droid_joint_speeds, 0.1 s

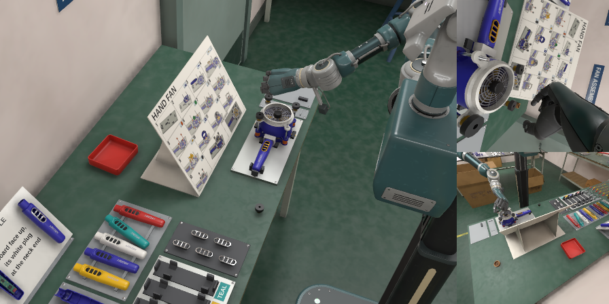R joints 80 91 -116 124 -7 -41 29, 465 -402 905, 50 -65 -58, 75 65 -9, 21, tips 15 22 124, 15 72 125, 7 44 74, -10 41 66, -21 39 60. Torso joints 714. Base. Camera 181 906 1963, 21 -66 -72, -94 -35 5

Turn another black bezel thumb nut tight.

[0.06, 0.05, 0.32, -0.14, 1.65, 0.34, -1.64, 0.78, 0.000, 0.000, 0.000, 0.000, 0.000, 0.000, 0.000, 0.000, 0.000, 0.000, 0.000, 0.000, 0.000, 0.000, 0.000, 0.000, 0.000, 0.000, 0.00]
